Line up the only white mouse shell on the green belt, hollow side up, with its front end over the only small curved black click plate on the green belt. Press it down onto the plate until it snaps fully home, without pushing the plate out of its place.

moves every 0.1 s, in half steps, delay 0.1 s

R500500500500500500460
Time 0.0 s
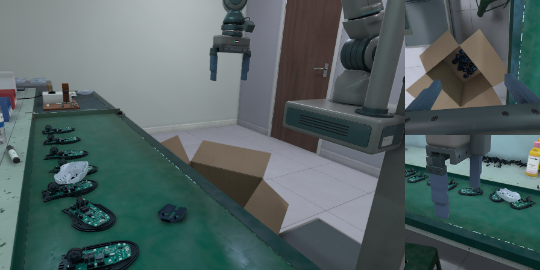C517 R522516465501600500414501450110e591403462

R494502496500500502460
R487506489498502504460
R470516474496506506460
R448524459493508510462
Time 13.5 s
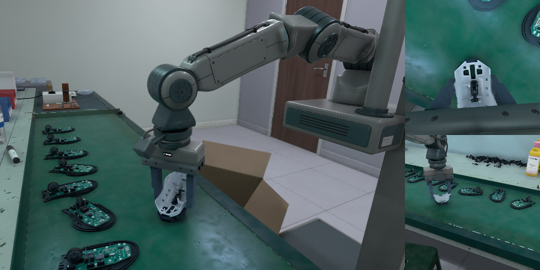C517 R487570370502600509406499533060e559484406

R504512504
R502508504
R500504502
hold
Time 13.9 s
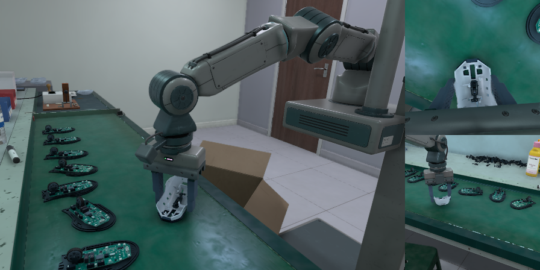C517 R488573370502600509406499533061e559484405

hold
hold
R500504502496500502490
R502510502492500504500
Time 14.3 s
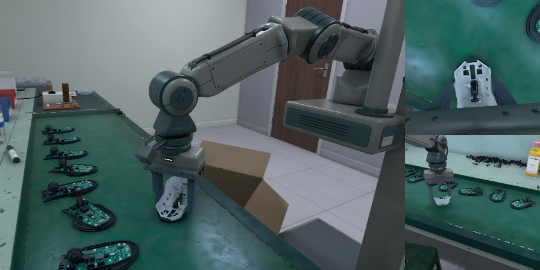C517 R488573370502600509406499533060e559485405

R502510502488500503500
R502512502486500503500
R502516502486500503500
R502518502488500505500e506478498
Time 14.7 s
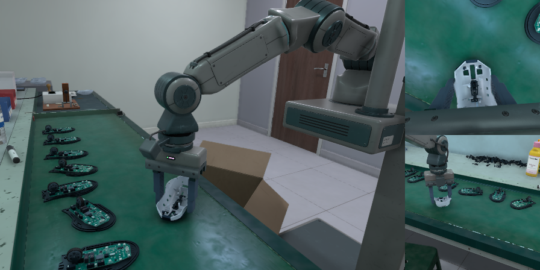C517 R488573371499600501406499533060e560478405

R504520502490500503500
R504520504492500502500
R504520504494500502500
R504520502496500500500
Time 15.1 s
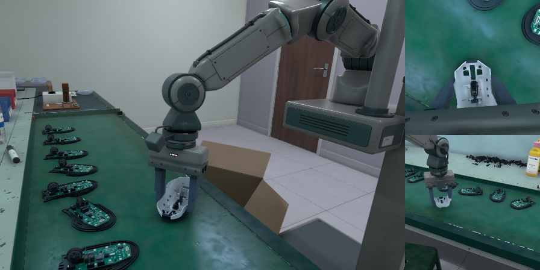C517 R488573371496600492406499533060e561472406

hold
hold
hold
R502526502506500496500
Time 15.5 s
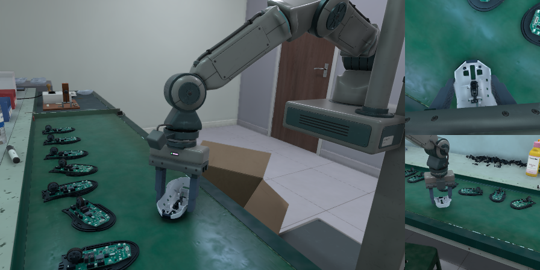C517 R488573371495599490406499533060e561471406

R502532502510500495500
R504534502508500496500
R504536504
R504536504498500500500
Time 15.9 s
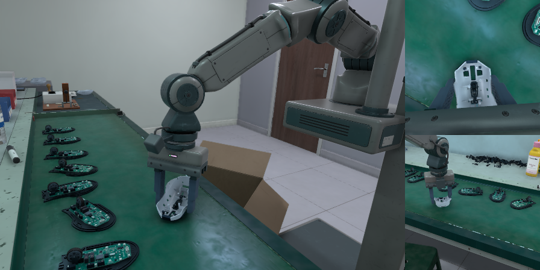C517 R488574371496600494406498533060e561474405

R504536504494500500500
R506534506492500500500
R506534506494502500500
R506534506498502500500
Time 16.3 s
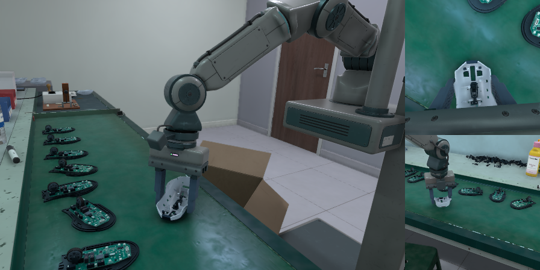C517 R488574370494599488405498533060e560471406

hold
hold
R506538506510500493500
R506542504517500491500
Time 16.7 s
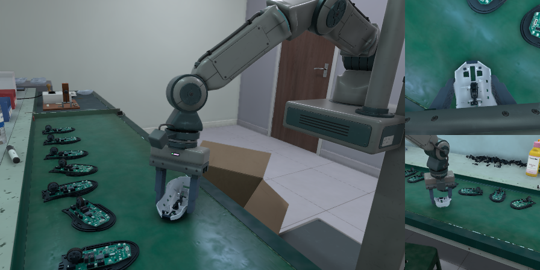C517 R488574370495599489406498533060e561471406

R506546504514500493500
R504546504
R504546506498502498500
R506542506494502500500
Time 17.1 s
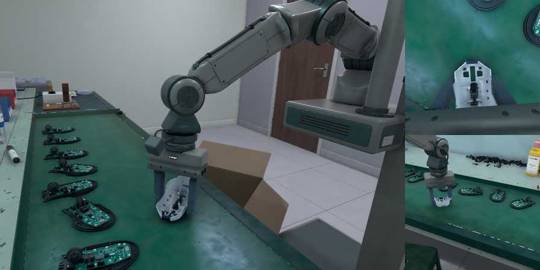C517 R488575370496600494405498532060e561475405

R506542508494502500500
R506540508496502498500
R507540508498502498500
hold
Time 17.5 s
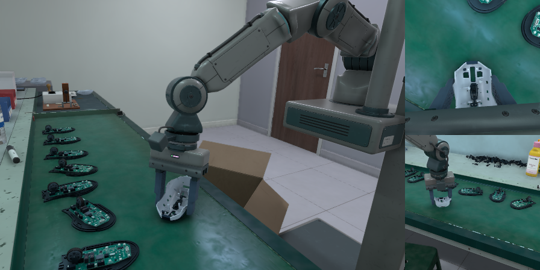C517 R487575370493599487406498533060e560471407

hold
R507540508498500496500
R507538508494500498500
R507538510492500500500
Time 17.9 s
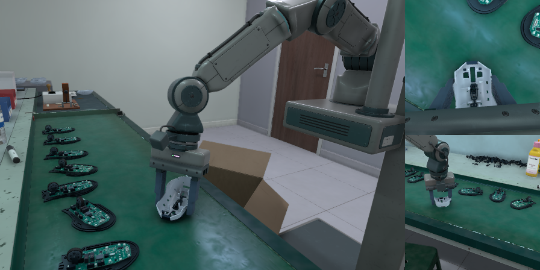C517 R487575370491598484406497533060e560469408

R507538510492500500500
R509538513492500498500
R509536513492502498500
hold
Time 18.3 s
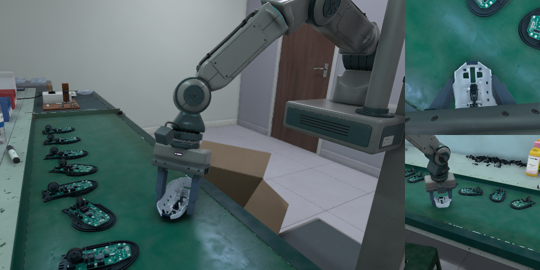C517 R487575370489597477406497533060e559466410

hold
hold
R507528508502500498500
R506518506498500500500
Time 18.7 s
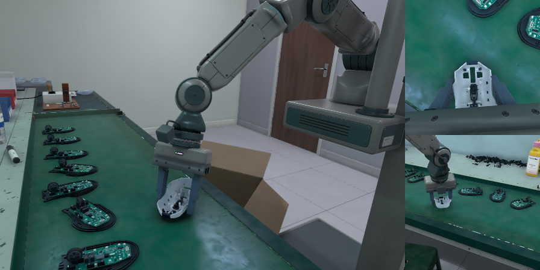C517 R488575371488596475406497533060e558464412

R504508504494500500500
R502500502490500501505
R500500500
R500500500498500500515
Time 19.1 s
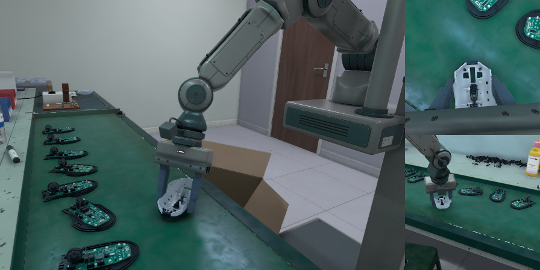C517 R488574371486594470406497534060e557461415

hold
hold
R500496498506500498500
R500490498514500495500
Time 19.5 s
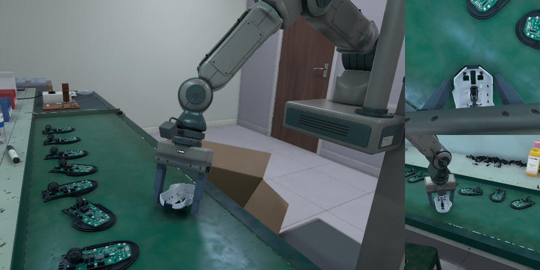C517 R488574371487594470406497534075e557461415

R502484498523502489500
R500478502531504486500
R500476502535504484500
R500476502533504486500
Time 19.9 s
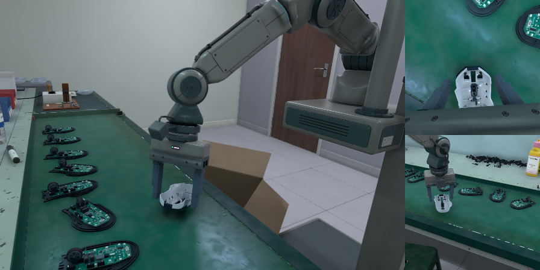C517 R488570371495599488406499535075e561466408

R500480502527504488500
R500486502519502491500
R502494502510500497500
hold
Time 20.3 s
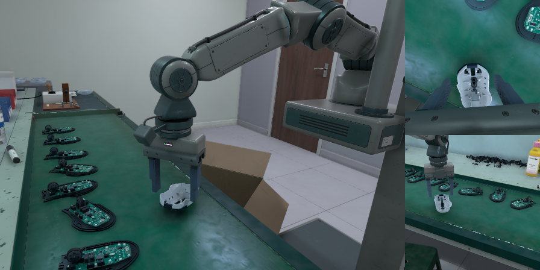C517 R488566371503600506407500536075e560477405

R500498500500500500500
R500500500500500500474
hold
hold
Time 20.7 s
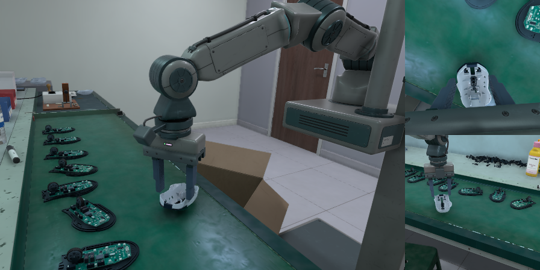C517 R488566371502600507407500536049e560478405

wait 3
R503504510500502500500
R505510518
R503512510500502500500
R500510498
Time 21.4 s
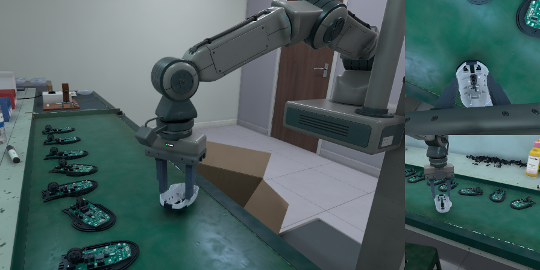C517 R488567373502600507407500537049e561476405

R498510494
R496508494
R498510494
R500514496500500498500
